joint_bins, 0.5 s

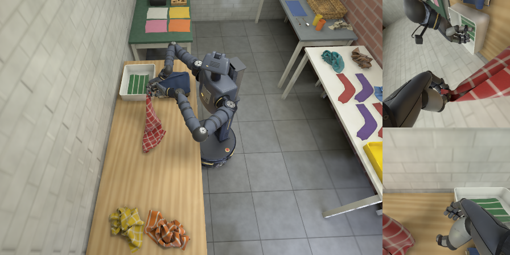R joints 90 80 -81 143 51 -76 121, 465 -254 179, 39 44 -81, 75 -66 0, 51, tips 15 14 124, 21 80 126, 4 80 125, -13 81 122, -28 82 109. L joints 107 28 -83 120 37 -50 -8, 522 -79 362, 97 -15 -20, 15 99 0, 0, tips 16 -48 120, 22 -59 126, 4 -54 124, -12 -51 122, -28 -53 109. Torso joints 593. Base. Camera 660 885 1423, -23 -48 -85, -90 44 -1

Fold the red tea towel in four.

134 114 130 129 143 118 75 136 128 128 128 128 128 128 128 128 128 128 128 128 128 128 128 109 135 122 128 107 139 127 0 128 128 128 128 128 128 128 128 128 128 128 128 128 128 128 128 128 128 128
